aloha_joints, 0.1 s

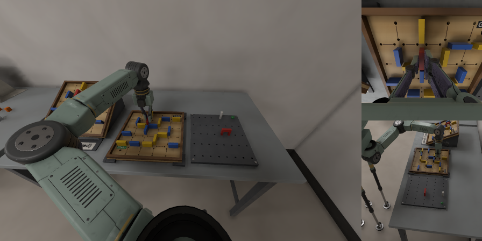R joints -67 103 84 88 77 96 -22, 738 208 61, 0 0 -100, 0 -100 0, 11. Torso joints 578. Base. Camera 240 5 494, 74 4 -67, 6 -100 0
[-1.175, 1.798, 1.470, 1.536, 1.350, 1.674, -0.386, 0.09, 0.578, 0.000, 0.000, 0.000]

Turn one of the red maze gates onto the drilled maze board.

[-1.175, 1.797, 1.472, 1.536, 1.350, 1.673, -0.389, 0.00, 0.578, 0.000, 0.000, 0.000]
